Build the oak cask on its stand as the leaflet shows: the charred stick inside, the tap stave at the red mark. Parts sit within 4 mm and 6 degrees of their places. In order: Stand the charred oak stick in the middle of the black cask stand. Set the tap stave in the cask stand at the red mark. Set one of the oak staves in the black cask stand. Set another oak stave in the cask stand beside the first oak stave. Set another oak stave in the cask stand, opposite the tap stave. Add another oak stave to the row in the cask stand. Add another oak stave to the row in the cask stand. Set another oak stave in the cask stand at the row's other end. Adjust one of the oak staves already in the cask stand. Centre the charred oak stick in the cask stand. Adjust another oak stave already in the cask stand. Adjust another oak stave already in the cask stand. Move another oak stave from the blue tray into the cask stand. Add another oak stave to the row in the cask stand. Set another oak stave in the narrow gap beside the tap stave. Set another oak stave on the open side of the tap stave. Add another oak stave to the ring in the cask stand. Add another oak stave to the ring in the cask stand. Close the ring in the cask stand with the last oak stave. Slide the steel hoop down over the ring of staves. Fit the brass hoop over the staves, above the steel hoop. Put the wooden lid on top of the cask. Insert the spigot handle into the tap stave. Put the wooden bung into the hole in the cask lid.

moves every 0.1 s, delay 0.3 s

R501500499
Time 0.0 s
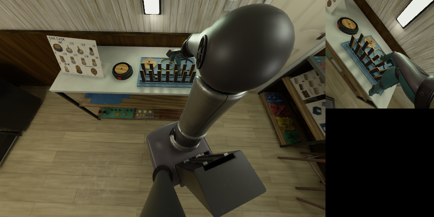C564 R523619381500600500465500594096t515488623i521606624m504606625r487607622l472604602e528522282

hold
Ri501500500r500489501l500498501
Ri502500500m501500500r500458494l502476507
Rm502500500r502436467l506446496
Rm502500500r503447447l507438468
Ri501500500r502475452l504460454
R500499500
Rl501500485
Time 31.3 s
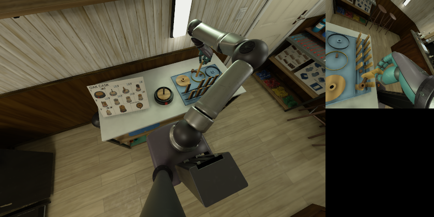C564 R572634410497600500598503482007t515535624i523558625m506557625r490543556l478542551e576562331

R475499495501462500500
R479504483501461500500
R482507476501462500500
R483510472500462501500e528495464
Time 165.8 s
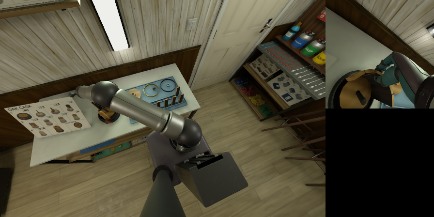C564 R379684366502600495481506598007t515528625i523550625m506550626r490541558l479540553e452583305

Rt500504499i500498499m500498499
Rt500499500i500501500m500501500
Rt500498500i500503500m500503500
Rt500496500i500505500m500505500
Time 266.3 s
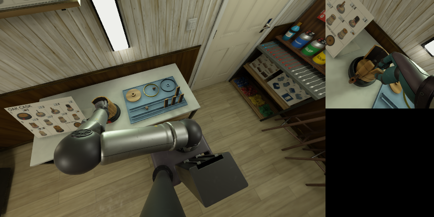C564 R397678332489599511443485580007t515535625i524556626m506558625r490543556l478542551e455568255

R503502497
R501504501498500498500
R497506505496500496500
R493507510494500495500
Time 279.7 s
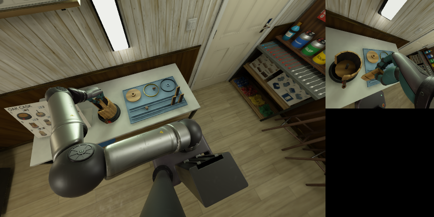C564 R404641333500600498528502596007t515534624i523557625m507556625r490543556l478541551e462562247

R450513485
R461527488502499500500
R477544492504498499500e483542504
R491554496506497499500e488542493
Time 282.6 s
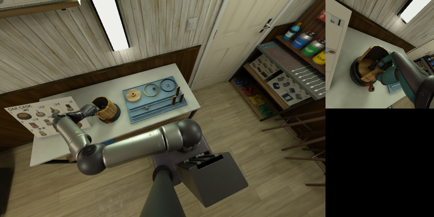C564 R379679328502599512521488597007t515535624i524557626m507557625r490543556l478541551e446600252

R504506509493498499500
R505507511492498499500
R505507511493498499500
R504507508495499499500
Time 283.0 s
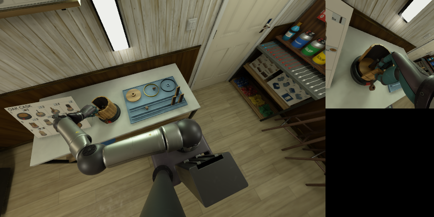C564 R379680328503599510520490597007t515534624i524557626m507557625r490543556l478541551e446600252

R503505505497499500500
hold
R501501500
hold
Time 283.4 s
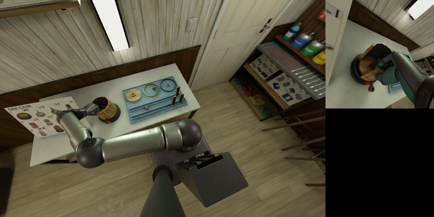C564 R380683331504600502518497598007t515534624i524557626m507557625r490543556l478541551e445598257

hold
hold
Rt500504499i500498499m500498499
Rt501500500i500499500m500499500
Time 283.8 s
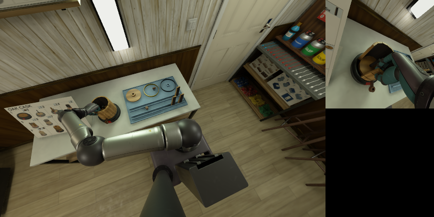C564 R380684332504600501517499599008t515534624i524557626m507557625r490543556l478541551e445599258

Rt500498500i500502500m500502500
Rt500496500i500505500m500504500
Rt500492500i500511500m500509500r500499502l500499502
Rt500494500i500508500r500498504l500499504
Rt500497500r500499503l500499503
Rr500499507l501498503
Rt500501500r500499505l501498503
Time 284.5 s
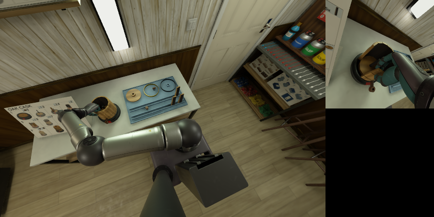C564 R380684331504600501517499599020t515529625i524564626m507563625r490542557l478541552e445599258

Ri500499500r500499505
hold
Rl500500502
Rr500500501
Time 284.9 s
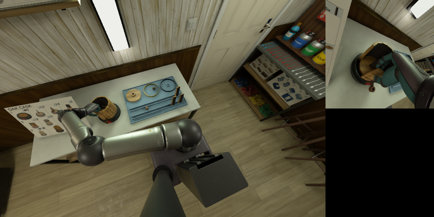C564 R380684331504600501517499599024t515527625i524566626m507566625r490540564l479539557e445599258

hold
R502498500l500501501
R502491500
R502481499
R501466499
R505456500500502500500
R520459504500510500500
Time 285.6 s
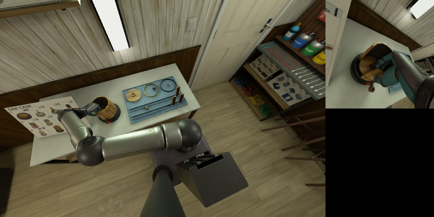C564 R380683332504600501517499599023t515528625i524566626m507566625r490540566l478539560e445598258

R538470508500518500500e506481492
R554484512500526500500e505487492
R562494515500531500500e504492494
R567499516500533500500
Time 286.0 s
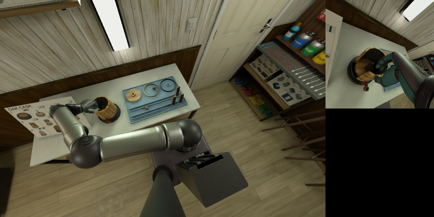C564 R383670332504600500523499597023t515528625i524565626m507566625r490540566l478539560e447590257

R568502516500534500500
R568502516500534500500
R568502516500534500500
R568503515500534500500
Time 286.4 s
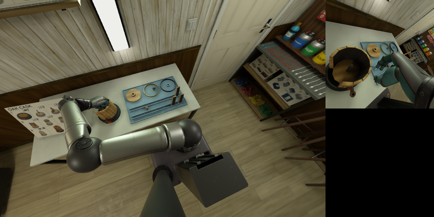C564 R403668337503600499555499584023t515528625i524565626m507566625r490540566l478539560e448586255

R568503516501534500500e498499512
R568503515501534500500e497500516
R568502516500533500500e496501520
R568502515500533500500e496499525
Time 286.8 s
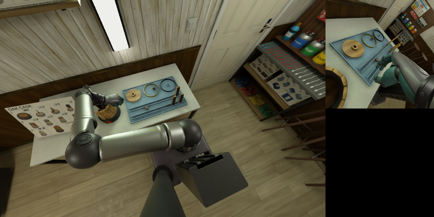C564 R426669343502600498583500555023t515528625i524565626m507566625r490540566l478539560e448583257

R568502516500533500500
R568502515500534500500
R568502515500534499500
R568502515500534499500
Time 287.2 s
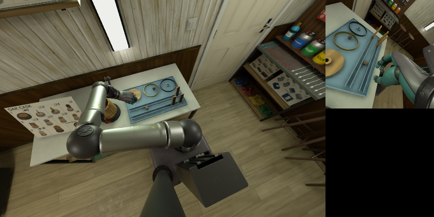C564 R448670348501600498598500519023t515528625i524565626m507566625r490540566l478539560e447583263

R567502515501533500500e500504545
R568502515501533500500e502506548
R568502515501533500500e504507551
R568502515500534500500e508507557
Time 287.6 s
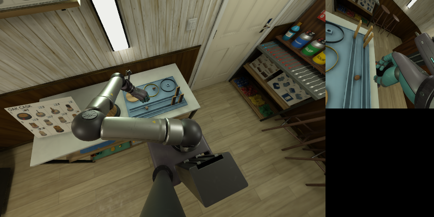C564 R471671354500600498598499480023t515528625i524565626m507566625r490540566l478539560e446582276

R568503515500534500500
R568503515500534500500
R567502515501533499500
R565502515501532499500
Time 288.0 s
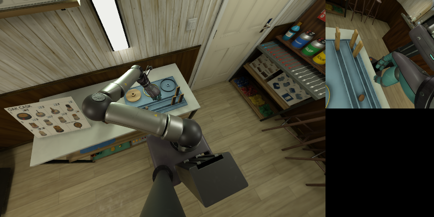C564 R493672359500600499582500443023t515528625i524565626m507566625r490540566l478539560e448583293

R562503514501530499500e530512561
R552509511500526500500e528515552
R540515508500519500500
R524518504500511500500
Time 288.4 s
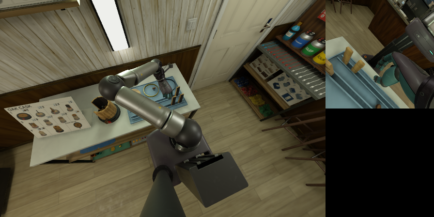C564 R515673364500600500555500416023t515528625i524565626m507566625r490540566l478539560e454586314

R512517501500505500500
R504511500
hold
hold
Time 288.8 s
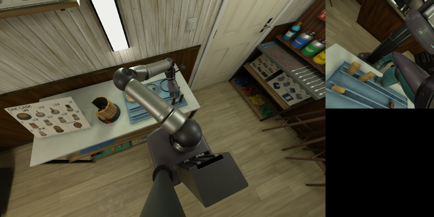C564 R527678367500600499536499407023t515528625i524565626m507566625r490540566l478539560e462591329

hold
hold
R501506501501500500500
R500512502
R500519502
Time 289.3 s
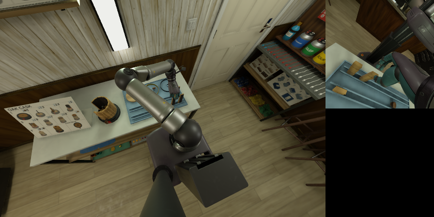C564 R528680367500600500535500406023t515528625i524565626m507566625r490540566l478539560e463593331

R500521501t500505500i500493500m500495500
R501519500500500501500
R501515500t500505500i500493500m500494500
Rt500505500i499493500m500494500
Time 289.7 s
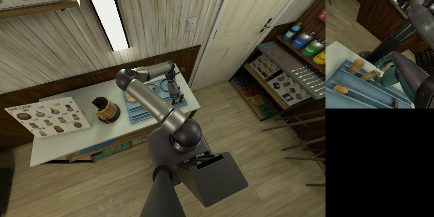C564 R527685368500600500535500406023t515528625i524565626m507566625r490540566l478539560e464594331

R501504499t500505500i500493500m500494500
R501501499t500505500i500492499m500494500
Rt500503499i499496498m499499499
Rt500508497i498495498m499498498r500500498l500500499
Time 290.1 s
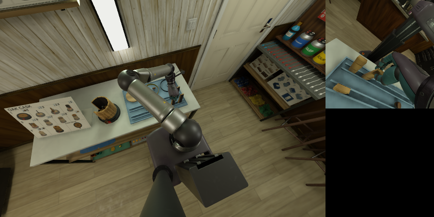C564 R527689368500600500535500406009t515533625i524557626m507559626r490540566l478539560e464597333

Rt501511496i498496498m499498498r500500497l501500497
hold
Ri499494498m500496499r500500497
Rr500500497l501500498
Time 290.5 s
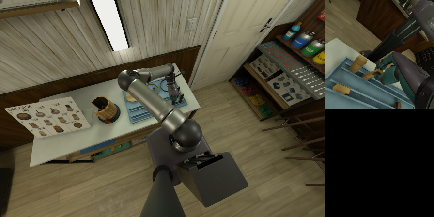C564 R527690368500600500535500406008t515534625i524555626m506557625r490540565l478539559e464597333

hold
Rm500496498r500500497l500500498
Rr500500497l500500498
hold
Rr500501498l500501498
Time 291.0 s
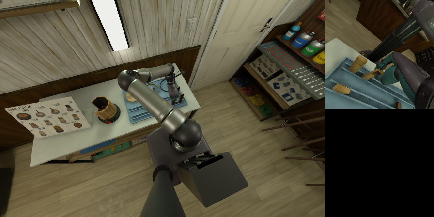C564 R527690368500600500535500406007t515534624i524555626m506557626r490540561l479539555e464597333

R501495499
R501487499e498496497
R501477499r499501499l500501499
R500470499
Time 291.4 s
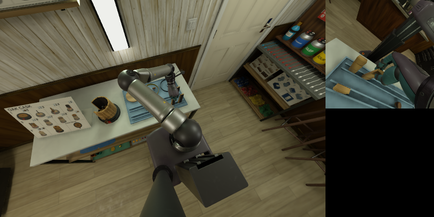C564 R527690368500600500535500406007t515534624i524555626m506557625r491540558l479540553e464597333

R496465495501495500500
R490463488501487500500r500501499l500501499
R480462480501478500500
R470461474501470501500e470469435
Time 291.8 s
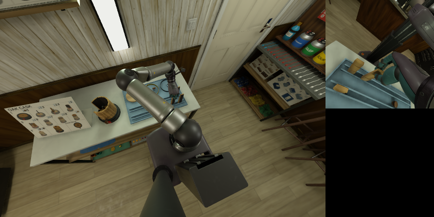C564 R527682368500600500535501406007t515534624i524555626m506557625r490541557l478541552e464595331

R460463474501465501500
R451468478501464501500
R444474483501465500500
R439479488500466500500
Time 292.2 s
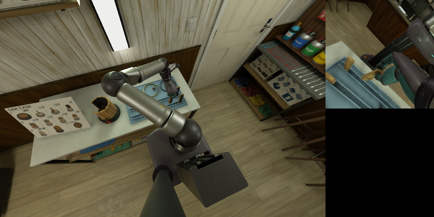C564 R519669361499600502558502419007t515534624i524555626m506557625r490542556l478542551e457584318

R437482491500467500500
R436483493500468500500e497492444
R436483494500468500500
R436483493500468500500
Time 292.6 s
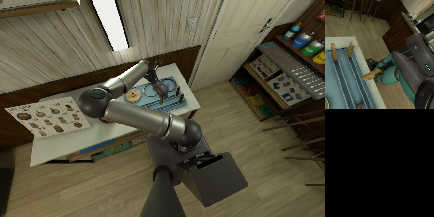C564 R500661356497600502586503449007t515534624i524555626m506557625r490542556l478542551e450575292

R436484493500468500500
R436484493500468500500
R436484493500468500500
R436483493500468500500t502510498i498493498r500501500
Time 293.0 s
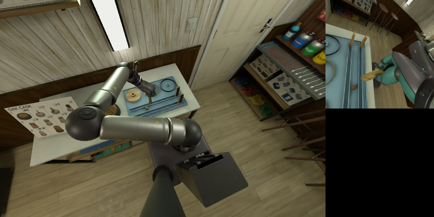C564 R478655354497600501599503485007t515534624i524555626m506557625r490542556l478542551e450572274

R436483493500468500500e506497476
R436483493500468501500e505498480
R437483493500469501500
R438484493500470501500
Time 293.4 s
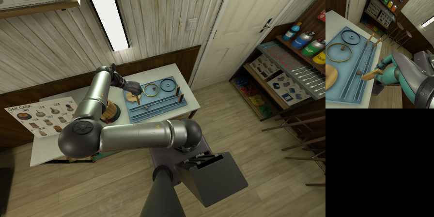C564 R456650352498600499597502522007t515534625i524555626m506557625r490543556l478542551e452570263

R444485493500472500500
R452487494500476500500
R463490495500481500500
R473492497500486501500
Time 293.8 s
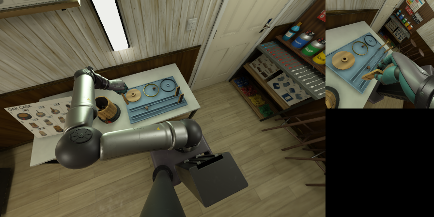C564 R434644350498600498583503556007t515534625i524555626m506557625r490543557l478542551e454569258

R484495498500491501500
R493497499
R498498499
hold
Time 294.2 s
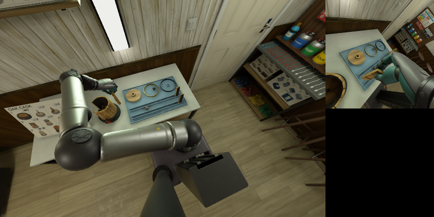C564 R421641349499600498569502572007t515534625i524555626m506557625r490543557l478542551e455568257

hold
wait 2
B500506500
B500516500
B500528499
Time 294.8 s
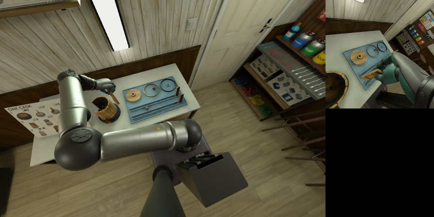C564 R420641349498600498567503574007t515534625i524555626m506557625r490543557l478542551e455568257

B501538499
B501546499
Rt503511497m500497499 B501551500
B501555499
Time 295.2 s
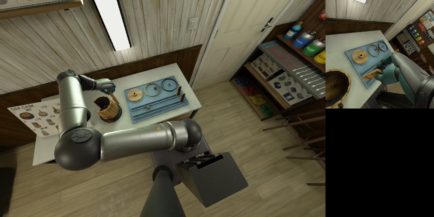C564 R419641348498600498567503574007t515534625i524555626m506557625r490543557l478542551e454568257

B501556499
B501554499
B501550499
B501544499
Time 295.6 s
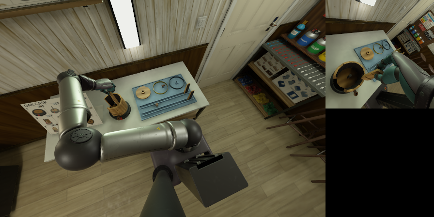C564 R419641349498600498567503574007t515534625i524555626m507557626r490543557l478542551e455568257

B500536500
B500526500
B500516500
hold
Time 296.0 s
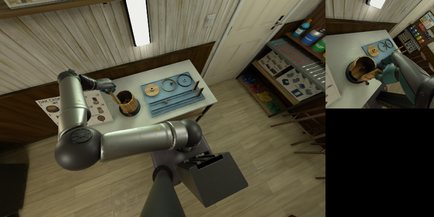C564 R420641349498600498567503574007t515534625i524555626m507557626r490543557l478542551e456568257

hold
hold
hold
hold
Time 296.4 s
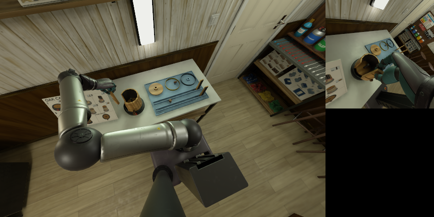C564 R421641349498600498567503574007t515534625i524555626m507557626r490543557l478542551e456567257

hold
hold
hold
R502501498501504501500
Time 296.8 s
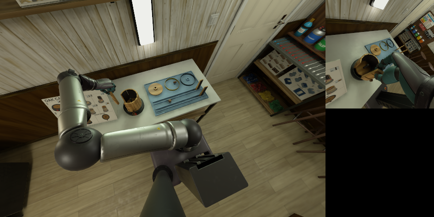C564 R420641349498600498567503574007t515534625i524555626m507557626r490543557l478542551e455568257

R502505497502508501500
R502518496502508501500
R502532497502506500500
R503546496504502497500
R502554496507500494500
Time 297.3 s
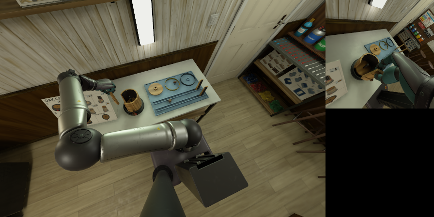C564 R420642348498600499570503571007t515534625i524555626m507557626r490543557l478542551e454569257

R503556496509498493500
R504553498508497494500
R507544502506497496500
R509536506e493528499
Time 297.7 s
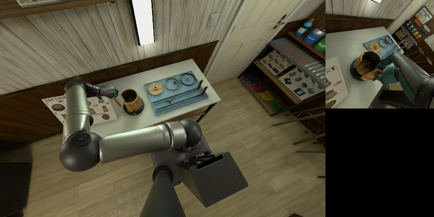C564 R420655347500600503573498568007t515534625i524555626m507557626r490543557l478542551e451577255

R508526507501500500500
R507517506
R504509503
hold
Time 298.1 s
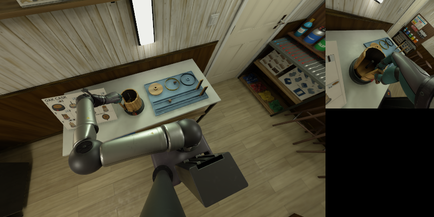C564 R422671348506599511571488570007t515534625i524555626m507557626r490543557l478542551e448590253

hold
hold
hold
hold
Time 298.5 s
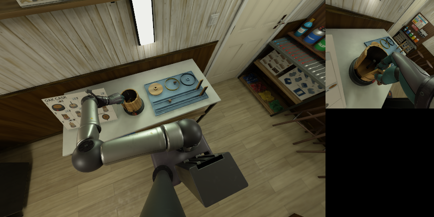C564 R423676350506599511571488569007t515534625i524555626m507557626r490543557l478542551e447593254

hold
R502500500500498499500
R503502501500497497500
R504505501
R503506500
R502505499
R500504498
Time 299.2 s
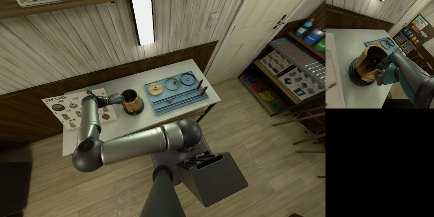C564 R424677350507599511569487571007t515534625i524555626m507557626r490543557l478542551e446593254

R499502496
R498501495
R498501495
R499502496
